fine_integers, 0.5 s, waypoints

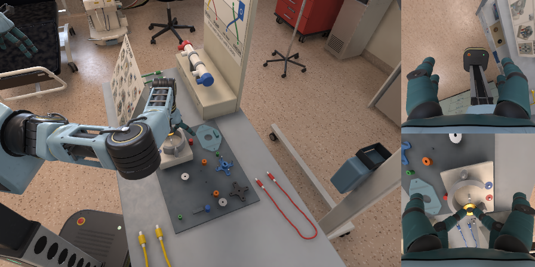R 311 -472 143, -1 0 -100, -34 94 1, 112, tips 19 -82 123, 19 83 123, -19 16 131, -19 -10 129. L 446 138 356, 0 0 -100, 0 -100 0, 112, tips 19 66 131, 19 -66 131, -19 -66 131, -19 66 131. Base. Camera -233 -677 848, 62 10 -78, 16 -99 0
31116,-47182,14335,5465,-30866,-96,11170,1856,-8239,12273,1857,8251,12272,-1857,1625,13094,-1857,-1009,12855,44650,13768,35610,-31402,-7,16,11170,1857,6611,13104,1857,-6608,13104,-1857,-6607,13104,-1857,6615,13101,0,0,0

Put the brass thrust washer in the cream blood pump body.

31411,-47015,13437,5617,-30895,-80,11170,1856,-8222,12298,1857,8281,12293,-1857,588,12715,-1857,85,12341,44608,13768,35621,-31413,-9,6,11170,1857,6611,13104,1857,-6608,13104,-1857,-6607,13104,-1857,6615,13101,-1,-1,2
